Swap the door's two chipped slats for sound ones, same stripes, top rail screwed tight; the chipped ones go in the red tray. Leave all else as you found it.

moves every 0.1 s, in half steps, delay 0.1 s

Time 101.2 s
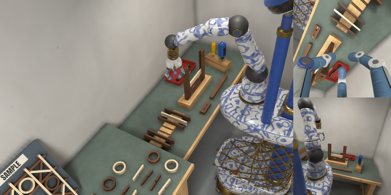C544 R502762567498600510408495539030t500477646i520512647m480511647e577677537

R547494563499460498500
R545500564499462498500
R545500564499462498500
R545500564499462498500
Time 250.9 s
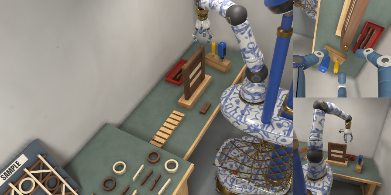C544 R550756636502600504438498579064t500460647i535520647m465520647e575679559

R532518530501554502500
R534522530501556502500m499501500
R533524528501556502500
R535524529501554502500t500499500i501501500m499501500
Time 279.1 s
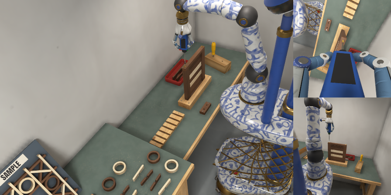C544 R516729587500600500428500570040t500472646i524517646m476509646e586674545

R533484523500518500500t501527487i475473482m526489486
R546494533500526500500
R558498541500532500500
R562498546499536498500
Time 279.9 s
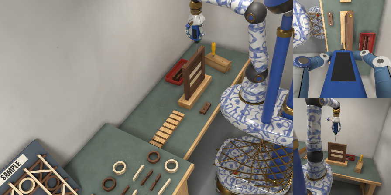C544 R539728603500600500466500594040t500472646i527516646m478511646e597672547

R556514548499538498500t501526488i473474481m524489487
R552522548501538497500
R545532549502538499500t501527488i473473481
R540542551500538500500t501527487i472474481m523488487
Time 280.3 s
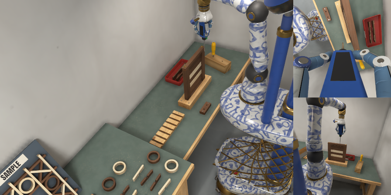C544 R550733614501600500493500600040t500472646i528515646m480512645e598672549

R538548552500538500500
R534552551502538499500
R533552549502538499500t501527487i470476481m521487487
R533550549500538500500e452510519
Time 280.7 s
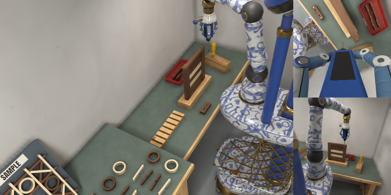C544 R557744624500600499521501598040t500472646i529514646m480512645e591673552

R534552551500538500500t501527487
R533552549502538499500t501527488
R534552551502538499500t501527488
R534550551502538499500t501527488m520486488
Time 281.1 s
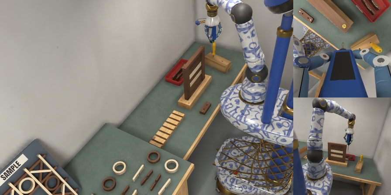C544 R564755635500600498547501588040t500472646i529514646m480512645e580677558

R534552551500538500500t501527487
R533552549500538500500t501527487i470477481
R533552549502538499500t501527487
R533552549502538499500t501527487i469477480
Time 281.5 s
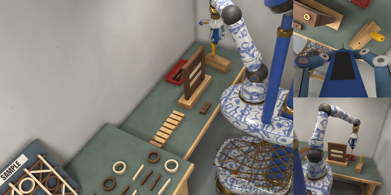C544 R570767646500600498570501572040t500472646i529514646m480512645e572683568

R533552549502538499500t501527487
R534550551500538500500t501527487
R533550549500538500500t501528487
R533550549502536499500t501527487
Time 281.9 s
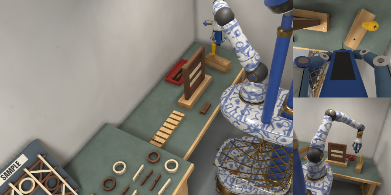C544 R577778656500600497587502549040t500472646i529514646m480512645e567692581

R529548546502534499500t501527487m520486488
R527542541502532499500t501527487
R521530530502524499500t501528487i468477480
R513520521503516501500t502527487
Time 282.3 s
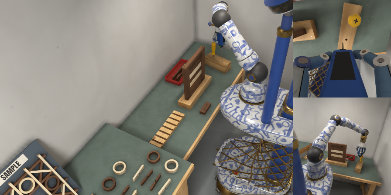C544 R583787665500600497596501529040t500472646i528515646m480512645e566700591

R506508509t502527487
Rt502528486i468476479
Rt502528486m519486488
Rt502527486
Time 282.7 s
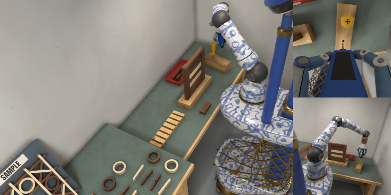C544 R584789666499600498597501526039t500472646i528515646m480511645e566701592

Rt502527487i469477480
Rt502527487
R501502497500504500500t502527487
R503512497502510499500t502527487i468476479
R504524494504516499500t502527487
R506532493504518500500t502527487e485512500
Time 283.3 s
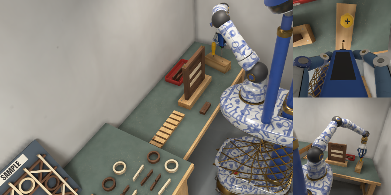C544 R584791666500600499598501521039t500472646i528515646m479511645e565701592

R504534494503514501500t502527487e486514503
R503532497502508499500t502527487
R502522499t502527487
Rt502527487
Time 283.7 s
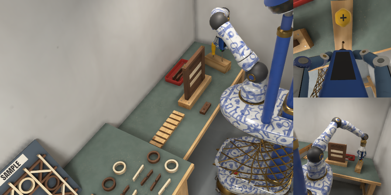C544 R585798665500600500599500513039t500472646i528515646m479511645e563704593

R500498500t502527487
Rt502527487
Rt502527487
Rt502527487
R500502500t502527487
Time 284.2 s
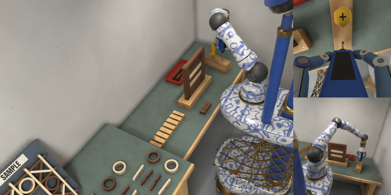C544 R585799665500600501599500513039t500472646i528515646m479511645e563704593

R500518500t502527487
R500536500t502527487
R499554498t502527488i470477481
R500574500i467482482m528484482
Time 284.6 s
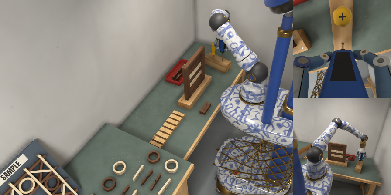C544 R585803665500600501599500513039t500472646i528515646m479511645e563706595

R499564503
R500532496t500519492i476487489m521489489
Rt500505498i493495498m507496498
Rt500499500i501499500m499500500
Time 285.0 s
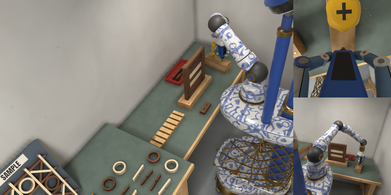C544 R585813665500600501599500513040t500472646i528517646m479512645e562710598

R499498498t500498500i502499500m499500500
Rt500498500i502499500m499501500
Rt500498500i502500500m498501500
Rt500494500i505502500m492504500
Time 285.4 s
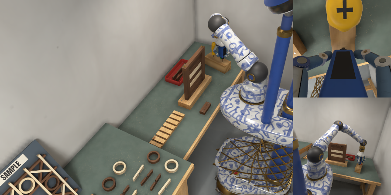C544 R585813665500600501599500513045t500469646i531517647m477513646e562710598

Rt500493500i507504499m490506500
Rt500494500i506504500
Rt500496500i501502500m494504501
Ri498500500
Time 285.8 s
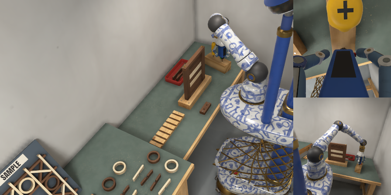C544 R585813665500600501599500513062t500462646i537521646m468518646e562710598

Ri497499500
hold
hold
R501480504t500498500i501500500m498501500
R503460507t500497500i502501500m497502500
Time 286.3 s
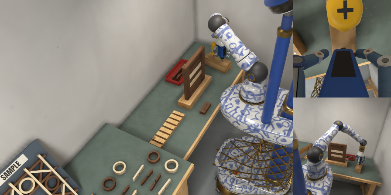C544 R585810666500600501599500513063t500460646i534520646m466519647e562710598

R500436506
R501420504
R499406503
R503402501t500499500i501501500
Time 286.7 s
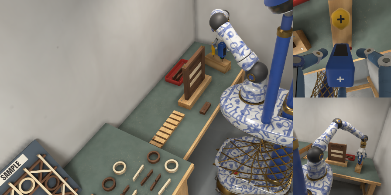C544 R585793666500600501599500513067t500458646i536521646m464521647e564703593

R503408492
R503414480t500498500i502501500m499501500e507466465
R505416464t500499500
R507414452t500498500i502501500m498501500
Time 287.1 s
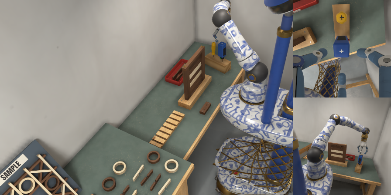C544 R586775661500600501599500513070t500457646i537522646m463521647e567695585

R510412444
R509412442t500498500i502501500m498501500
R508418445
R508426451
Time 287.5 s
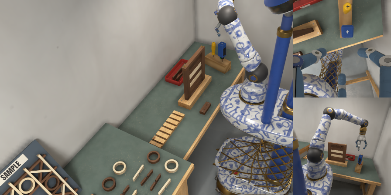C544 R588759651500600501599500513073t500455646i539522646m462522647e572684571

R505446465
R504462477
R502480488
hold
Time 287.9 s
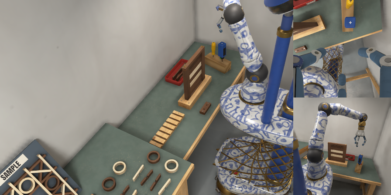C544 R589750645500600501599500513074t500455646i539523646m461522647e576680565

R500500500
hold
hold
hold
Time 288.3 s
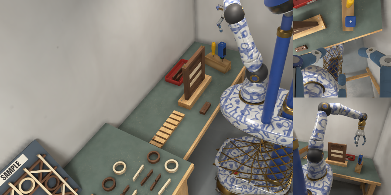C544 R589750645500600500599500513074t500455646i539523646m461522647e576680565

hold
hold
hold
hold
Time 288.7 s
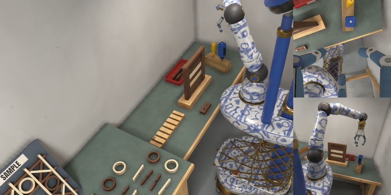C544 R589750645500600500599500513074t500455646i539523646m461522647e576680565

hold
hold
hold
hold
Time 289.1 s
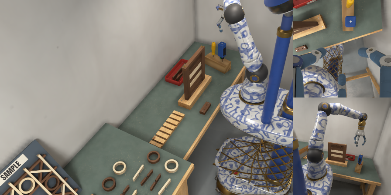C544 R589750645500600500599500513074t500455646i539523646m461522647e576680565

done
